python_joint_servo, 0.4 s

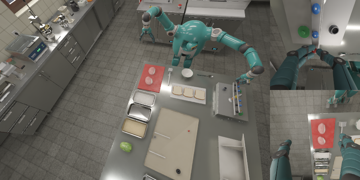R joints -3 147 14 63 -37 106 85, 385 -456 444, 0 0 -100, 0 100 0, 126, tips 0 -75 146, 12 74 147, -12 74 147. L joints 85 74 -58 55 -94 108 -93, 512 522 180, -14 6 -99, -5 -100 -5, 3, tips 0 12 146, 12 -7 146, -12 -9 146. Torso joints 470. Base. Camera 1354 -182 1257, -41 -24 -88, -30 95 -12
right.servo_j([-0.047, 2.562, 0.242, 1.098, -0.638, 1.848, 1.484])
right.gripper.move(0.126)
right.move_thumb(0.000, -0.075, 0.146)
right.move_index(0.012, 0.074, 0.147)
right.move_middle(-0.012, 0.074, 0.147)
left.servo_j([1.481, 1.287, -1.011, 0.956, -1.649, 1.879, -1.620])
left.gripper.move(0.003)
left.move_thumb(0.000, 0.012, 0.146)
left.move_index(0.012, -0.007, 0.146)
left.move_middle(-0.012, -0.009, 0.146)
torso.move(0.470)
base.move(0.000, 0.000, 0.000)

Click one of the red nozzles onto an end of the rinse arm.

right.servo_j([-0.041, 2.561, 0.241, 1.103, -0.639, 1.849, 1.487])
left.servo_j([1.407, 1.382, -0.965, 1.120, -1.606, 1.794, -1.547])
left.gripper.move(0.000)
left.move_thumb(0.000, 0.006, 0.143)
left.move_index(0.012, -0.003, 0.145)
left.move_middle(-0.012, -0.006, 0.145)
